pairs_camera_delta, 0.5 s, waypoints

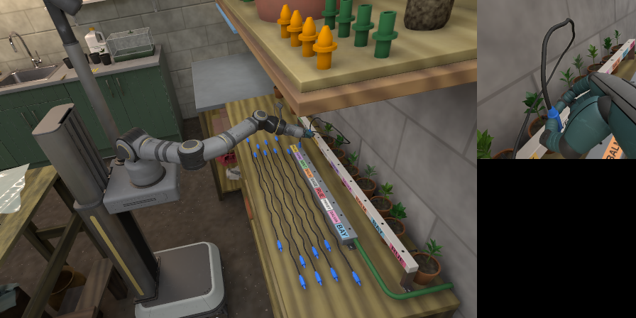R 290 -104 1157, 82 6 56, 48 45 -75, 3, tips 15 28 90, 15 49 92, 5 37 53. Base. Camera 814, -13 -79 -60

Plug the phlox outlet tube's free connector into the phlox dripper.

position x=+28 y=-6 z=+23 rotation rx=+3.1 ry=+0.9 rz=-2.2 grip=-3 thumb thumb_x=+2 thumb_y=+18 thumb_z=-12 index index_x=+4 index_y=-18 index_z=-13 middle middle_x=+0 middle_y=+0 middle_z=+1 | base forward=+0 left=+0 turn_left=+0.0
